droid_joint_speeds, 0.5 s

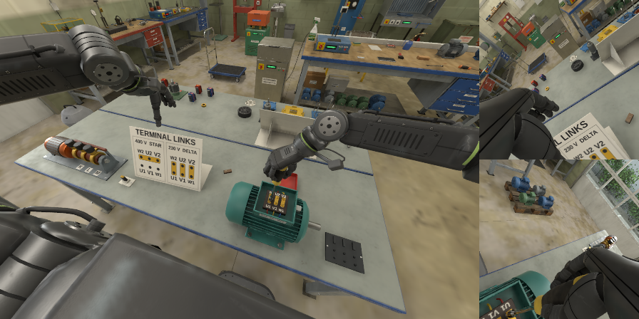R joints 100 30 -105 104 122 -54 -53, 422 4 400, 5 -4 -100, -41 91 -6, 21, tips 14 22 104, 18 52 104, 3 58 104, -10 50 101, -23 53 91. L joints 8 109 3 125 83 -64 53, 443 370 528, 0 0 -100, -98 -21 0, 81, tips 13 10 103, 18 -89 104, 3 -90 105, -11 -90 102, -24 -88 86. Torso joints 937. Base. Camera 126 28 803, 61 21 -77, 33 -94 0

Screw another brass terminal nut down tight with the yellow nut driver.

[0.46, -0.15, -0.44, 0.50, -1.64, 0.31, 3.18, 0.92, -0.001, 0.000, 0.002, -0.001, 0.003, 0.001, 0.000, 0.000, 0.000, 0.000, 0.000, 0.000, 0.000, 0.000, 0.000, -0.03, 0.01, 0.02, -0.01, 0.01, 0.01, 0.00, 0.00, 0.000, 0.000, 0.000, 0.000, 0.000, 0.000, 0.000, 0.000, 0.000, 0.000, 0.000, 0.000, 0.000, 0.000, 0.000, -0.001, 0.000, 0.000, 0.000]
